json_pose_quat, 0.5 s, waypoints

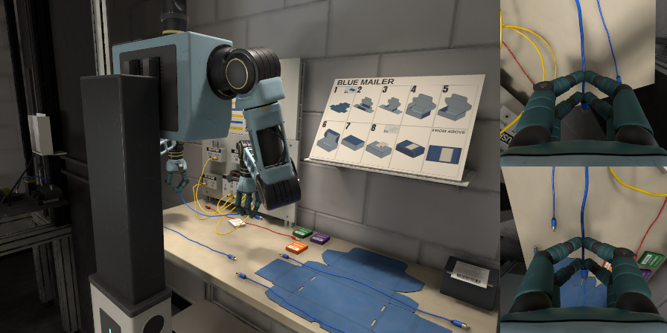R 320 -22 142, 1 0 -100, 99 16 1, 0, tips 19 -8 129, 19 5 128, -19 8 130, -19 -8 129. L 319 375 147, 3 1 -100, -91 41 -2, 0, tips 19 7 129, 19 -5 129, -19 -8 130, -19 8 130. Base. Camera -450 -675 520, 75 63 -21, 65 -76 2
{"right": {"position": [0.320, -0.022, 0.142], "rotation": [0.003, 0.647, 0.763, 0.004], "gripper": 0.000, "thumb": [0.019, -0.008, 0.129], "index": [0.019, 0.005, 0.128], "middle": [-0.019, 0.008, 0.130], "ring": [-0.019, -0.008, 0.129]}, "left": {"position": [0.319, 0.375, 0.147], "rotation": [0.014, -0.545, 0.839, -0.003], "gripper": 0.000, "thumb": [0.019, 0.007, 0.129], "index": [0.019, -0.005, 0.129], "middle": [-0.019, -0.008, 0.130], "ring": [-0.019, 0.008, 0.130]}, "base": [0.000, 0.000, 0.000]}

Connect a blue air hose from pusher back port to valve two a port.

{"right": {"position": [0.325, 0.038, 0.156], "rotation": [0.001, 0.378, 0.926, -0.001], "thumb": [0.019, 0.004, 0.123], "index": [0.019, -0.012, 0.119], "middle": [-0.019, -0.012, 0.119], "ring": [-0.019, 0.012, 0.119]}, "left": {"position": [0.330, 0.395, 0.152], "rotation": [0.023, -0.183, 0.983, -0.020], "thumb": [0.019, -0.005, 0.123], "index": [0.019, 0.012, 0.119], "middle": [-0.019, 0.013, 0.118], "ring": [-0.019, -0.013, 0.119]}}
